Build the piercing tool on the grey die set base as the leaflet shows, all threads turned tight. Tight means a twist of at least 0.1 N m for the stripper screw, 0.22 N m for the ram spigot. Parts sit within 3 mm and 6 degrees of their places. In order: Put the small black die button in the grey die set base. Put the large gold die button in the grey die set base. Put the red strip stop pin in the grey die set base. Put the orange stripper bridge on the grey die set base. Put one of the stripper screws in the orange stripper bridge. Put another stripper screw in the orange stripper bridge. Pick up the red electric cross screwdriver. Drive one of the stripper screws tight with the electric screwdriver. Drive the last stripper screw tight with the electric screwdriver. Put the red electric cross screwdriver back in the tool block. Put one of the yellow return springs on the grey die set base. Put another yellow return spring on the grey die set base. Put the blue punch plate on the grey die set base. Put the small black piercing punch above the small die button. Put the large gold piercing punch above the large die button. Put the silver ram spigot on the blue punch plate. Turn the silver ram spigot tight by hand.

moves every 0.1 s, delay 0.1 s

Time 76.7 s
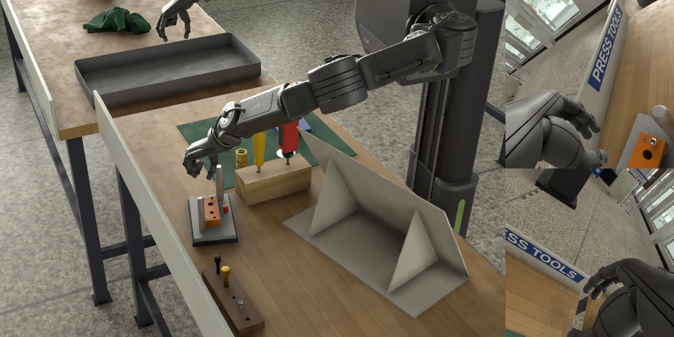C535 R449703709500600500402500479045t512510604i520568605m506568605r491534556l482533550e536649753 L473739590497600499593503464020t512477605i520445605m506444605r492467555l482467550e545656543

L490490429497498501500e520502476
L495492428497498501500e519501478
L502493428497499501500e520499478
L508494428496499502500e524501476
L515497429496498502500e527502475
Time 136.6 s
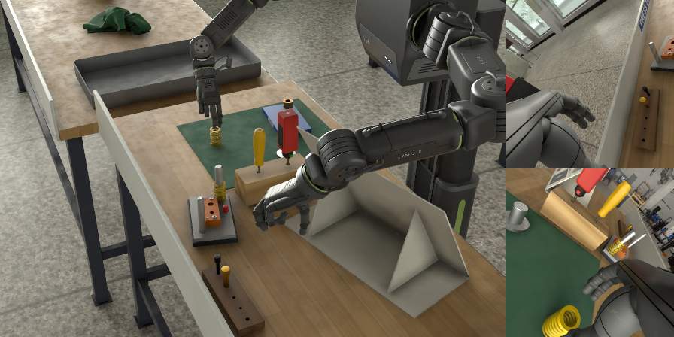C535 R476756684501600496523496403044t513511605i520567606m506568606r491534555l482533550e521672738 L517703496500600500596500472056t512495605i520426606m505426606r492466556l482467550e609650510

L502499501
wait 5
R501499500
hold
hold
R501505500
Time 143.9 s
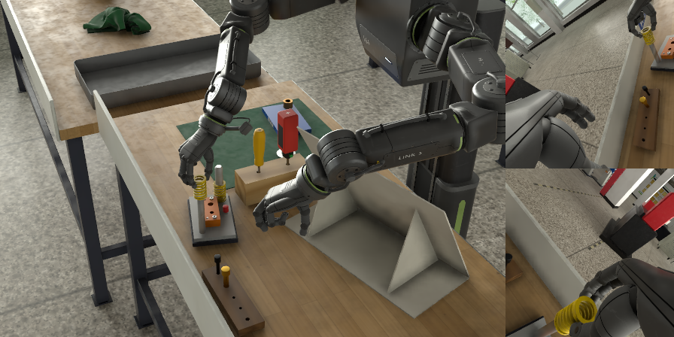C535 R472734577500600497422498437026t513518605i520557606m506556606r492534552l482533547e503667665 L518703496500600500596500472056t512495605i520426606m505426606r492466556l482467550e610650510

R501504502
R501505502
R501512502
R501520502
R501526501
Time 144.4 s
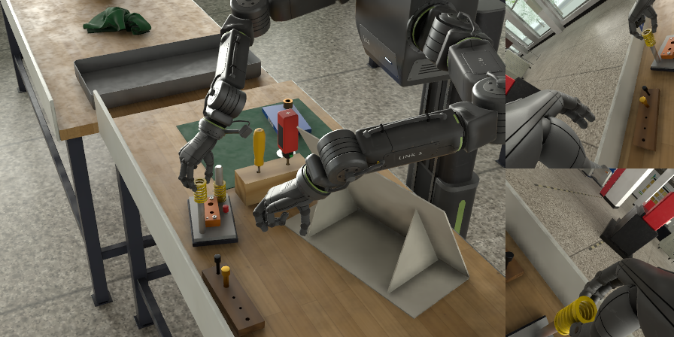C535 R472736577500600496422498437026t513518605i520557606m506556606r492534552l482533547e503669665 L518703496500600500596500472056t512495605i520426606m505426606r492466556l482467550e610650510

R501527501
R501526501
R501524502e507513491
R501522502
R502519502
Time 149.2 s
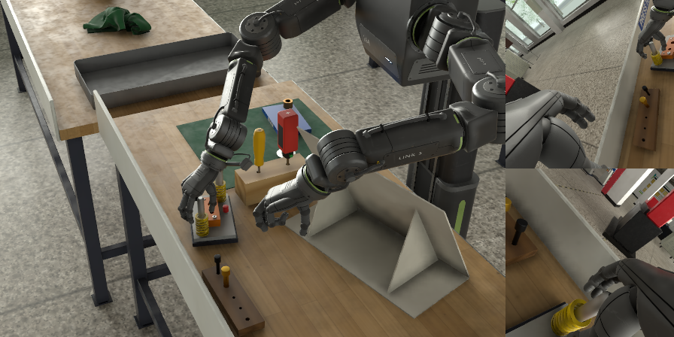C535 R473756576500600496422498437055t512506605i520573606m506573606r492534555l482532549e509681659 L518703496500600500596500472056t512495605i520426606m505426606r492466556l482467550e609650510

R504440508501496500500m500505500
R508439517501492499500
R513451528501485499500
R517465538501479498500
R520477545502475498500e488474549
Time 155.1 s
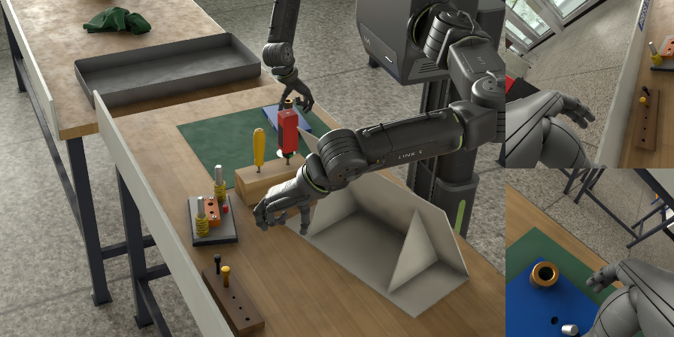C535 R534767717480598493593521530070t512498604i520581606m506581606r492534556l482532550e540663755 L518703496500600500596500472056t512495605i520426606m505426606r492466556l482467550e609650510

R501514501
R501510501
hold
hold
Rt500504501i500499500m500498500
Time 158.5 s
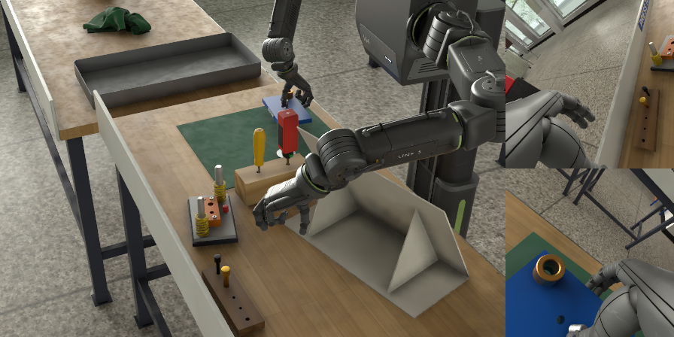C535 R534762717480598494593521530051t513509605i520573605m505573605r491535547l482535543e542661756 L517703496501600500596500472056t512495605i520426606m505426606r492466556l482467550e609650510

R494473486500511500500
R491473478500517500500
R487474472500521501500
R486476468500524501500
R485476466500525501500
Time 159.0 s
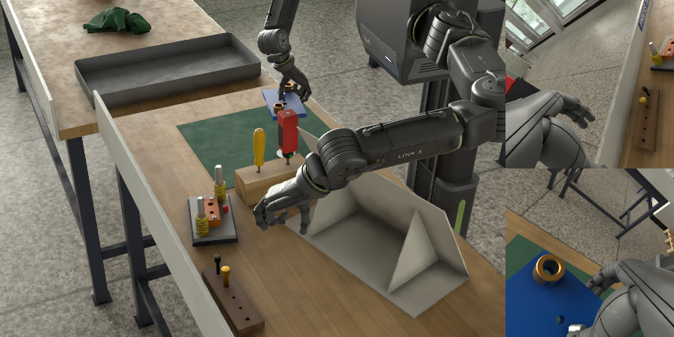C535 R531753711480598497597521515051t513509605i520573605m505573605r491535547l482535543e543660757 L518703496500600500596500472056t512495605i520426606m505426606r492466556l482467550e609650510

R484477466500525501500
R484477466500525501500
R484477465500525501500
R484477465500526501500
R484477465500526501500
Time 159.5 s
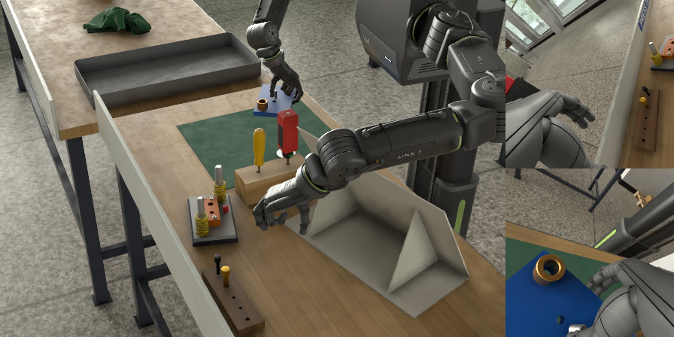C535 R525745698480598505596521482051t513509605i520573605m505573605r491535547l482535543e538660754 L518703496501600500596500472056t512495605i520426606m505426606r492466556l482467550e609650510

R484477466499526500500
R485477466499526500500
R485477466499526501500
R484477466500525501500
R484477466500525501500
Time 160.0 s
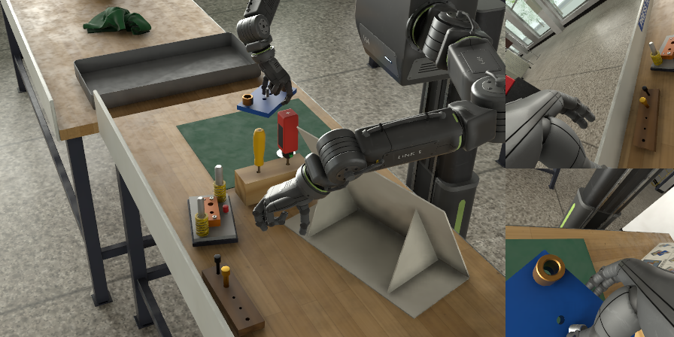C535 R518737684483598511584521449051t512509605i520573605m505573605r491535547l482535543e532660750 L517703496501600500596500472056t512495605i520426606m505426606r492466556l482467550e609650510

R484477466500525500500
R484477466500526501500
R484477466500526501500t500524495r500501500
R484477466500526501500
R484477466500526500500
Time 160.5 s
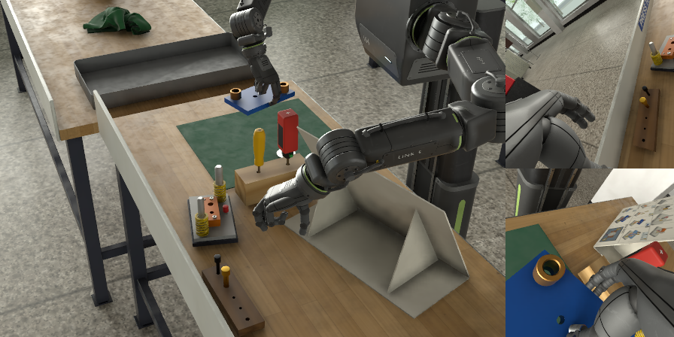C535 R511729671487598517561521424051t512509605i520573605m505573605r491536547l482535543e526659745 L517703496501600500596500472056t512495605i520426606m505426606r492466556l482467550e609650510

R484477466500526500500e480492481
R484477466500526501500
R484477466500525501500
R484477467500525501500
R484476467500525500500
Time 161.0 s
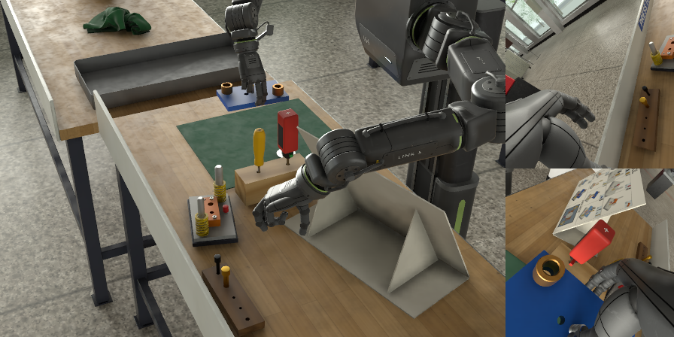C535 R505721657494598520531521407051t511509604i520573605m505573605r491536547l482535543e518657739 L517703496501600500596500472056t512495605i520426606m505426606r492466556l482467550e609650510

R484477467500526500500
R484479467500526500500
R484483467501526500500
R484488467500526501500t502523496
R483492467500526500500
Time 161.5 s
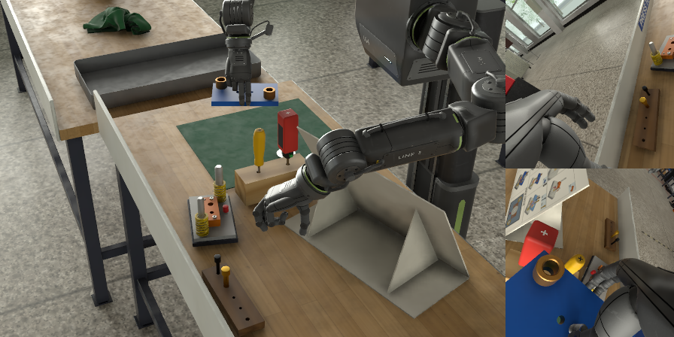C535 R498714644502598521497521402051t511509604i520573605m505573605r491536547l482535543e511654730 L518703496501600500596500472056t512495605i520426606m505426606r492466556l482467550e609650510

R484496467500526500500e482496468
R484498467500526500500e482497466
R484500468500526501500e483497464
R484502468500526501500
R484504468500526501500
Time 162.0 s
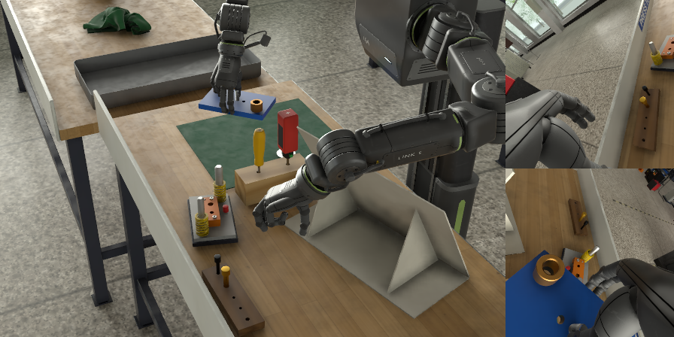C535 R491713631510598520463522410051t512509604i520573605m505573605r491536547l482535543e505653717 L518703496501600500596500472056t512495605i520426606m505426606r492466556l482467550e610651510

R484506468500526500500
R484507468500526500500
R484509468500525500500
R484511468500525500500
R484512469500526500500
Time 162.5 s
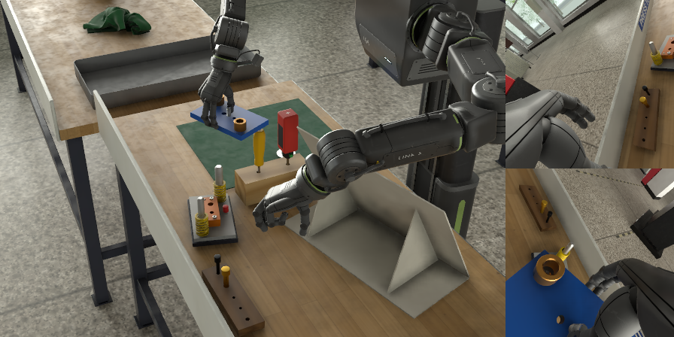C535 R485716617516598515434522428051t512509604i520573605m505573605r491536547l482535543e500655703 L518703496501600500596500472056t512495605i520426606m505426606r492466556l482467550e610650510

R484514469500526500500
R484515469500526500500e498509453
R484516469500526500500 Le496499500
R484516469500526500500
R484516469500525501500
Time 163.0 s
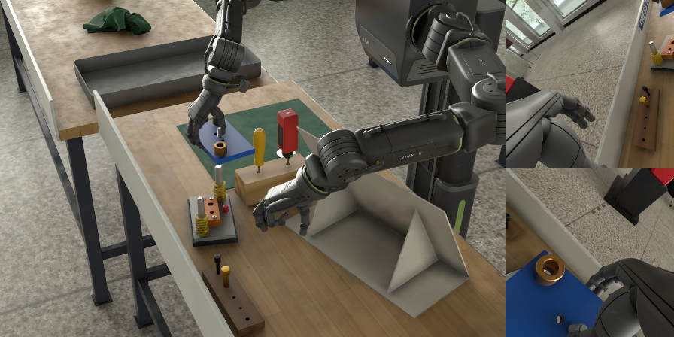C535 R478723604520597509414522455051t512509604i520573605m505573605r491536547l482535543e499659686 L518703496501600500596500472056t512495605i520426606m505426606r492466556l482467550e610651510

R486521473500522500500t503523496i499487499
R489528479500518500500
R493532487500513500500
R497531494
R499523499
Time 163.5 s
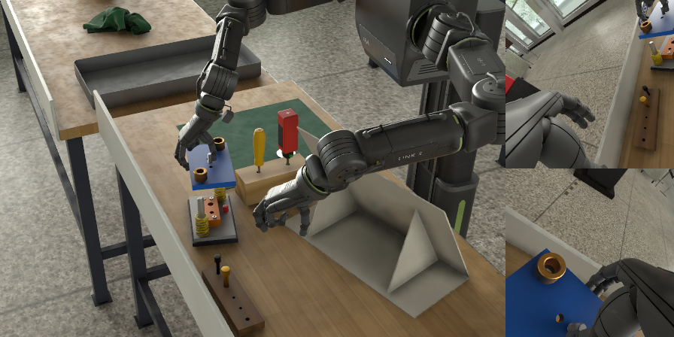C535 R472733593522597503404522481051t514509604i520573605m505572605r491536547l482535543e502666669 L518703496500600500596500472056t512495605i520426606m505426606r492466556l482467550e610650510

hold
Rt500523496
R502499502
hold
hold
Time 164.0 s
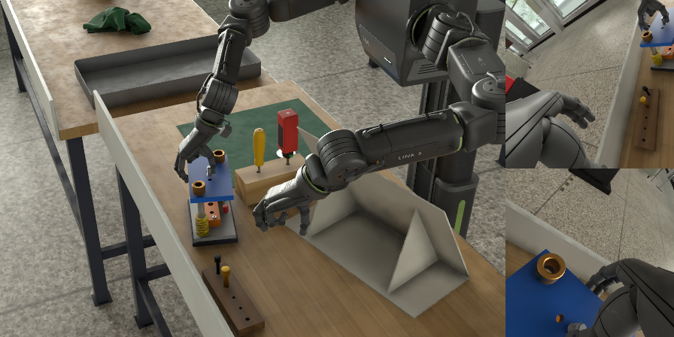C535 R472740592522598502404522484051t513509604i520573605m505573605r491536547l482535543e503670667 L518703496500600500596500472056t512495605i520426606m505426606r492466556l482467550e610650510

hold
hold
R501496503
R501495504
hold
hold
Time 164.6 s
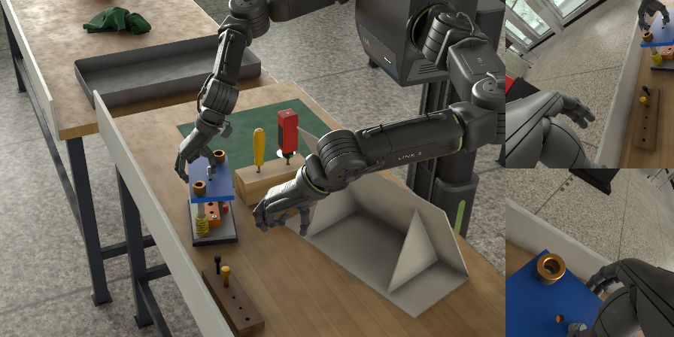C535 R472740592522598502404522484051t513509604i520573605m505573605r491536547l482535543e503670667 L518703496500600500596500472056t512495605i520426606m505426606r492466556l482467550e610650510

hold
hold
R501497501499499500500t500523496m500486497
R501498501499498499500
R501499501
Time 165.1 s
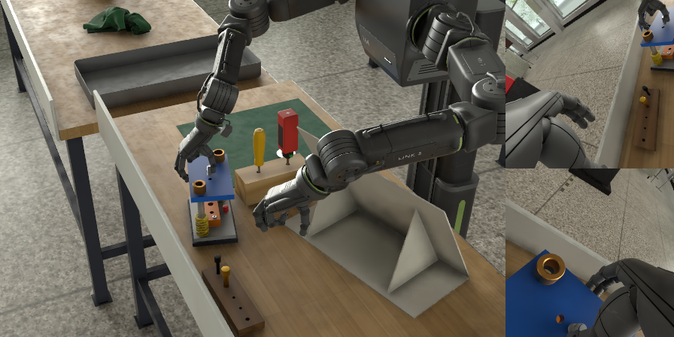C535 R472739593521598502404521484051t512509604i520573605m505573605r491536547l482535543e503670668 L518703496500600500596500472056t512495605i520426606m505426606r492466556l482467550e610650510

R502500501
R502501502
R502501502
R501501502
R501501502
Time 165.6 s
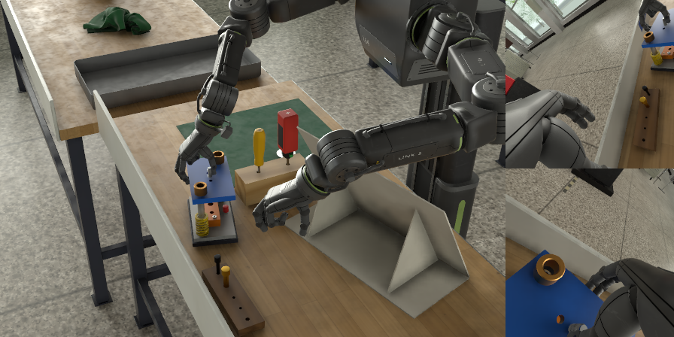C535 R472741593522598502404522482051t512509604i520573605m505573605r491536547l482535543e503671668 L518703496500600500596500472056t512495605i520426606m505426606r492466556l482467550e610650510

hold
hold
hold
hold
R501505501
R501514501
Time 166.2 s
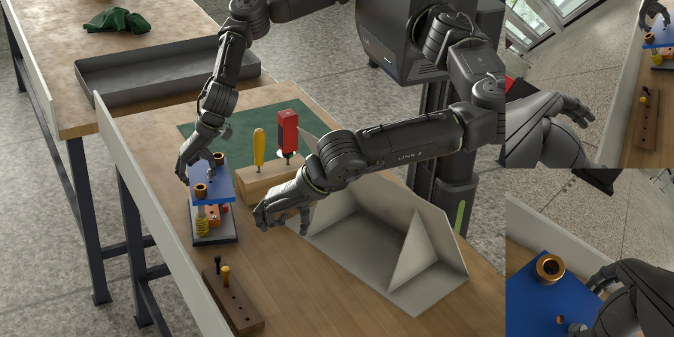C535 R472742593522598502404522482051t512509604i520573605m505573605r491536547l482535543e503671668 L518703496500600500596500472056t512495605i520426606m505426606r492466556l482467550e610650510

R501521502
R501521501
R501520502
R502518502t500518498i500490500m500489499e505509492
R502512502t500506500i500497500m500496500
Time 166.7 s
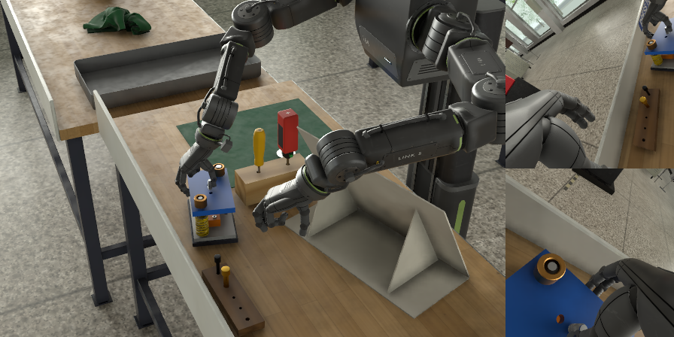C535 R472750592522597502404522482051t512509604i520573605m505573605r491536547l482535543e505676666 L517703496501600500596500472056t512495605i520426606m505426606r492466556l482467550e610650510

Rt500499500i500501500m500501500
Ri500501500
Rt500498500i500501500m500501500
Rt500498500i500502500m500502500
Rt500493500i500505500m500505500r500499501l500500501
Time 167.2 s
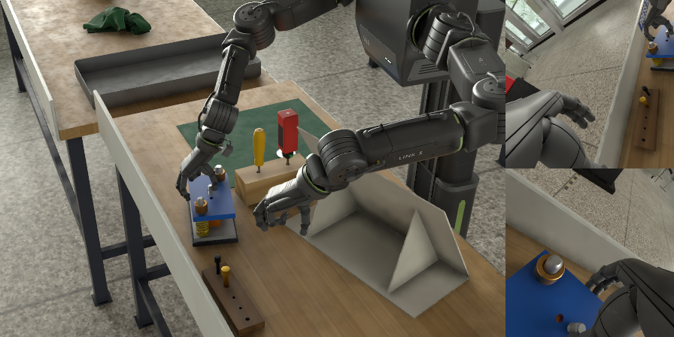C535 R472753593522597502404522482056t512507605i520576605m505575606r491536547l482535543e506677665 L518703496500600500596500472056t512495605i520426606m505426606r492466556l482467550e610650510

R501500502i500505500m500505500r500500503l500499503
Ri500502500m500502500r500500504
Ri500499500m500499500r500499502l501499504
R501498502t501500500i500497500m500498500r500497504l501499503 L501498502
R501489501r500499504l501499503 L499492504500497500500
